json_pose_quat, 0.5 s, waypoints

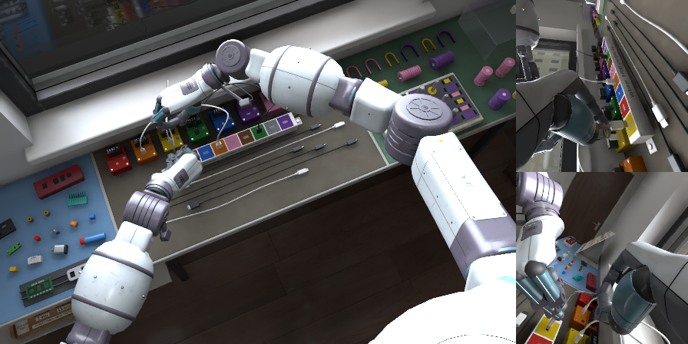R 772 144 157, 0 47 -88, 0 88 47, 0, tips 24 50 134, 28 65 136, 9 56 79. L 714 152 90, 77 5 -64, -14 99 -9, 0, tips 22 -49 154, 24 -69 155, 9 -56 79. Base. Camera 148 151 1299, 34 -14 -93, -39 -92 0
{"right": {"position": [0.772, 0.144, 0.157], "rotation": [0.000, 0.000, -0.970, -0.245], "gripper": 0.000, "thumb": [0.024, 0.050, 0.134], "index": [0.028, 0.065, 0.136], "middle": [0.009, 0.056, 0.079]}, "left": {"position": [0.714, 0.152, 0.090], "rotation": [0.425, -0.085, 0.901, -0.010], "gripper": 0.000, "thumb": [0.022, -0.049, 0.154], "index": [0.024, -0.069, 0.155], "middle": [0.009, -0.056, 0.079]}, "base": [0.000, 0.000, 0.000]}

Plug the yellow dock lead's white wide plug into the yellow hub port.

{"right": {"position": [0.772, 0.143, 0.148], "thumb": [0.025, 0.061, 0.128], "index": [0.030, 0.055, 0.130]}, "left": {"position": [0.714, 0.152, 0.081], "rotation": [0.429, -0.089, 0.899, 0.000], "thumb": [0.022, -0.059, 0.151], "index": [0.026, -0.061, 0.153]}}
